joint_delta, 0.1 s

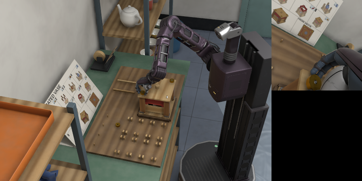R joints 136 14 -137 111 95 -73 131, 487 -102 186, 0 0 -100, 63 -78 0, 26, tips 11 20 104, 20 59 105, 5 59 105, -8 35 47, -18 35 43. Torso joints 614. Base. Camera 828 1266 1468, -16 -73 -67, -97 25 -4

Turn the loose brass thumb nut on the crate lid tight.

R503580515573375567368504t501498500i500502500m500502500r500499501l500499501 B500500500
